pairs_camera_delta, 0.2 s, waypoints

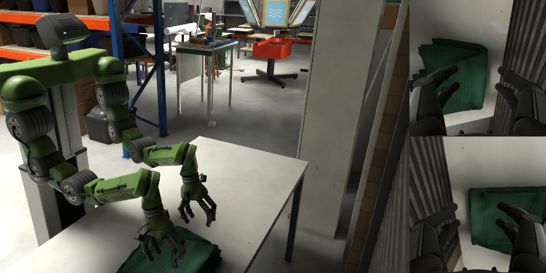R -120 369 1025, 18 94 30, -85 0 52, 72, tips 18 -44 147, 18 44 147, -18 44 147, -18 -44 147. L -18 295 1194, 19 93 30, 85 0 -52, 73, tips 19 44 147, 18 -44 147, -18 -44 147, -18 44 147. Base. Camera 1702, 1 -91 -41

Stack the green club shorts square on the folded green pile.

R: position x=-35 y=-28 z=-1 rotation rx=-2.1 ry=+1.0 rz=-1.1 grip=+8 thumb thumb_x=+0 thumb_y=-6 thumb_z=+0 index index_x=+0 index_y=+6 index_z=+0 middle middle_x=+0 middle_y=+6 middle_z=+0 ring ring_x=+0 ring_y=-7 ring_z=+0 | L: position x=-26 y=-34 z=+13 rotation rx=+0.1 ry=+0.4 rz=-2.1 grip=+8 thumb thumb_x=+0 thumb_y=+6 thumb_z=+0 index index_x=+0 index_y=-6 index_z=+0 middle middle_x=+0 middle_y=-6 middle_z=+0 ring ring_x=+0 ring_y=+6 ring_z=+0 | base forward=+0 left=+0 turn_left=+0.0
